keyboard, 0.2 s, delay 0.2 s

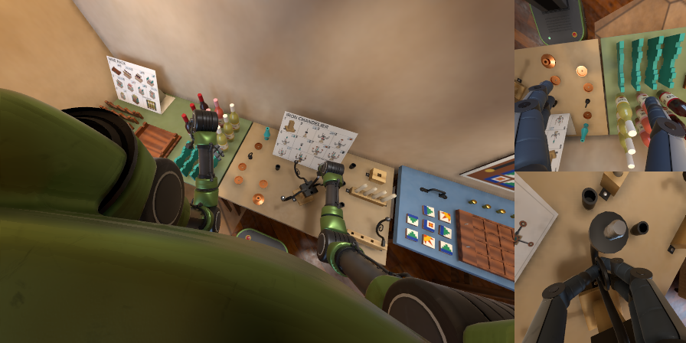R 394 919 354, 33 93 -18, 23 -26 -94, 0, tips 0 -7 144, 12 4 146, -12 4 146. L -229 684 434, 3 100 -2, -82 4 56, 126, tips 0 75 145, 12 -74 147, -12 -74 147. Base. Camera 1828, 0 91 42, 100 0 0

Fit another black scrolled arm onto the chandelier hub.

R> z5 thumb 0 -5 0 index 0 5 0 middle 0 7 1
